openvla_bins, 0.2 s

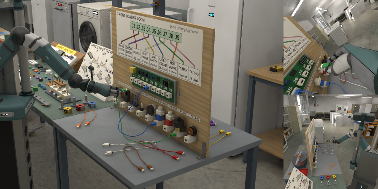R -106 -16 2185, 87 8 48, 41 43 -80, 5, tips 17 31 125, 18 58 126, 7 45 63. Base. Camera 995, -1 -94 -33

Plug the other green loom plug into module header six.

163 132 158 125 114 131 0 128 128 128 128 128 128 128 128 128 128 128 128
